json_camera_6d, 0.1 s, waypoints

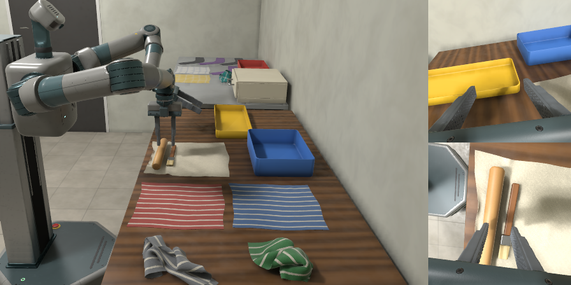R -194 -1 1633, -2 93 37, 100 2 1, 46. L -69 -162 1861, 87 45 18, 0 37 -93, 100. Base. Camera 676, 2 -93 -37
{"right": {"position": [-0.194, -0.001, 1.633], "rotation": [-0.003, -0.375, 0.927, 1.000, 0.015, 0.009], "gripper": 0.046}, "left": {"position": [-0.069, -0.162, 1.861], "rotation": [0.487, -0.813, -0.320, 0.005, 0.369, -0.929], "gripper": 0.100}, "base": [0.000, 0.000, 0.000]}

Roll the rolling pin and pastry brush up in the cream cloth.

{"right": {"position": [-0.215, 0.006, 1.635], "rotation": [-0.002, -0.375, 0.927, 1.000, 0.015, 0.008], "gripper": 0.046}, "left": {"position": [-0.069, -0.162, 1.861], "rotation": [0.487, -0.813, -0.320, 0.005, 0.369, -0.929], "gripper": 0.099}, "base": [-0.001, 0.000, 0.000]}
